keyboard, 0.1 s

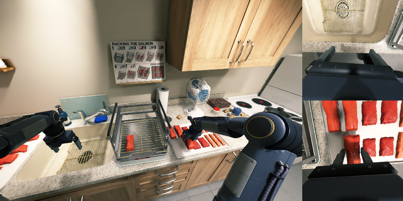R 265 626 470, -5 96 26, 98 0 21, 50. L -463 530 335, 0 100 1, 99 0 14, 110. Base. Head -8 32. Camera 887, 0 53 85, 100 0 0

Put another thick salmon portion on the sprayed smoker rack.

R> a6 r21 w1 x6
